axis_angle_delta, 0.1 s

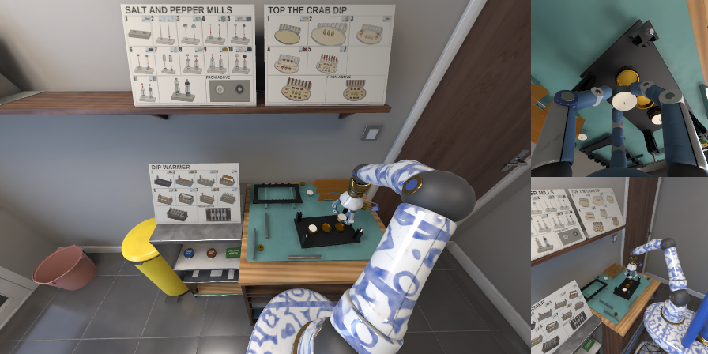R 513 -215 96, 1 0 -100, -43 90 -1, 33, tips 0 -21 143, 23 10 145, -25 10 145. Base. Camera 24 149 755, 76 -1 -65, -2 -100 0

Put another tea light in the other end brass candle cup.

position: -0.7 -0.5 -2.2; rotation: -0.04 0.00 -1.00 0.4; gripper: 1.8; thumb: 0.0 0.0 0.0; index: -1.0 -0.2 -0.3; middle: 1.0 -0.2 -0.3
base: 0.0 0.0 0.0
